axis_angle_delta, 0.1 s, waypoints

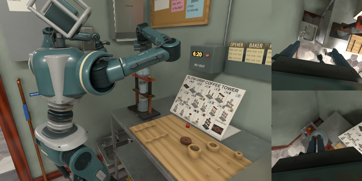R 532 -106 415, 46 32 -83, 58 -82 0, 7. L 511 226 348, 24 -19 -95, -40 -91 8, 110. Base. Camera -385 -722 566, 76 56 -33, 59 -81 -2

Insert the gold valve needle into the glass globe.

right position: -0.1 0.1 -0.8; rotation: 0.77 -0.64 0.00 0.6; gripper: 0.0
left position: 0.0 0.0 0.1; rotation: -0.89 0.16 0.43 0.5
base: 0.0 0.0 0.0
